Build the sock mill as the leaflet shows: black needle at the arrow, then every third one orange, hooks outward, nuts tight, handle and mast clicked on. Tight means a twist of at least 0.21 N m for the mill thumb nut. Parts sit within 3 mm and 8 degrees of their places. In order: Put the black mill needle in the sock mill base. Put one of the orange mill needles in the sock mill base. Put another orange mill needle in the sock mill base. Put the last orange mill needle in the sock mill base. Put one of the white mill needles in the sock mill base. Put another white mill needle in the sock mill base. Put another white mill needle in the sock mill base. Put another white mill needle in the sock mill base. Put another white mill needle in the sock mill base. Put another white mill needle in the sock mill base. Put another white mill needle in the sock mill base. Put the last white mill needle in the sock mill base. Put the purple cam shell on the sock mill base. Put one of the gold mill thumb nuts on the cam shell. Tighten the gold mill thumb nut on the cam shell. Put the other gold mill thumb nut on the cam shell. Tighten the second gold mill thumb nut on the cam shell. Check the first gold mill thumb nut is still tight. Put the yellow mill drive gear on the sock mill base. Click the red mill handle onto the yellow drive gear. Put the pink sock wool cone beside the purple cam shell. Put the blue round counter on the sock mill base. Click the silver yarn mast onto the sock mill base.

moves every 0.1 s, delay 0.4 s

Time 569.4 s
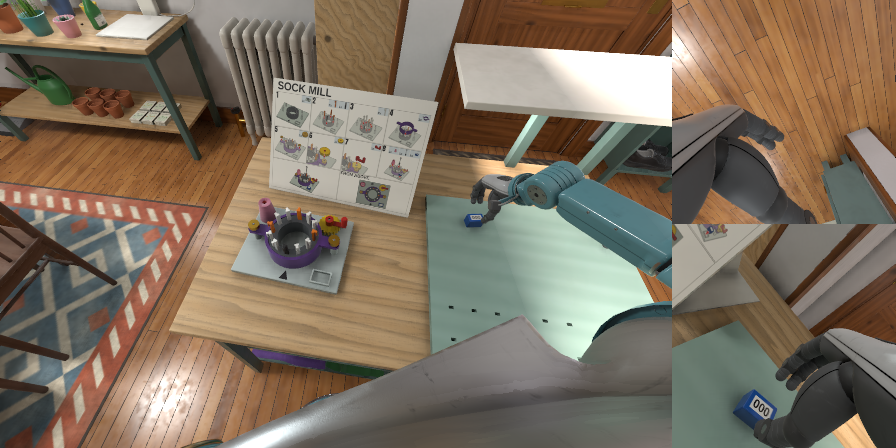C555 R592641367500600500495500600047t515516624i522578625m504578625e617574276 L439695127515524404518404478096t515512623i521394624m504394625e444589158 E479554

R500512500
R500510500
R500506500
hold
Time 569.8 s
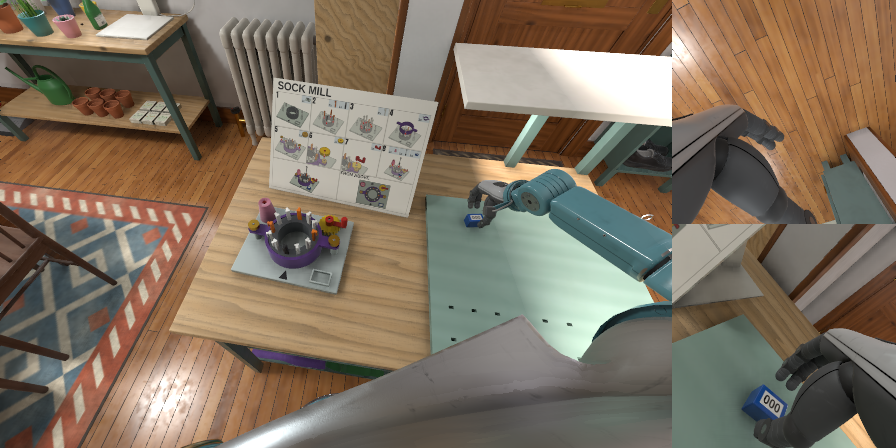C555 R591646366500600500497500600047t515516624i522578625m504578625e615577276 L439695127515524404518404478096t515512623i521394624m504394625e444589158 E479554

hold
hold
Rt500505500i499495500m500495500
hold
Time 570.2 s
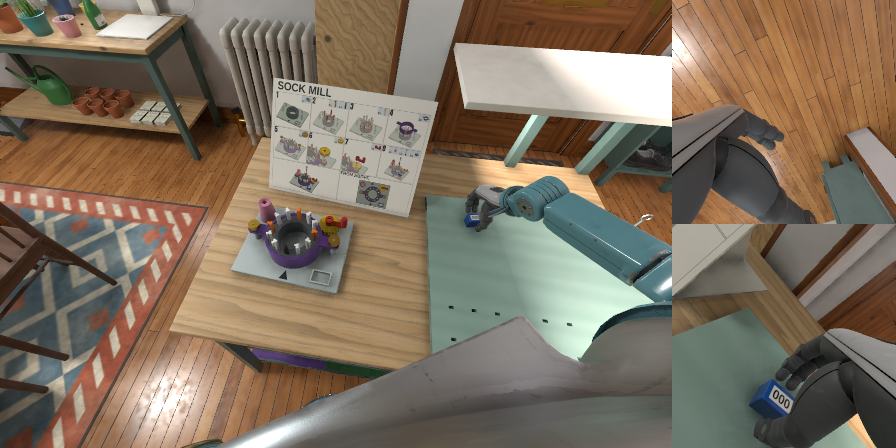C555 R591649366500600500497500600047t515516624i522578625m504578625e614580276 L439695127515524404518404478096t515512623i521394624m504394625e444589158 E479554

Rt500505500m500495500
Rt500504500i500496500m500495500
Rt500504500i500496500m500495500
Rt500504500i500496500m500495500
Rt500505500i500496500m500495500
Rt500505500i500496500m500495500
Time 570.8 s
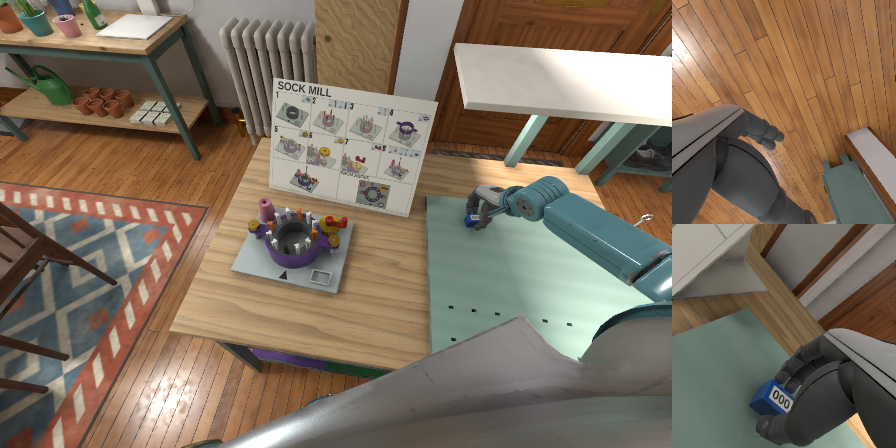C555 R591649366500600500497500600037t515521625i521573625m504573625e614580276 L439695127515524404518404478096t515512623i521394624m504394625e444589158 E479554

Rt500505500i500496500m500495500
Rt500505500i500496500m500495500
Rt499500499i500496500m500500499
Rt500504499i500499500m501498499
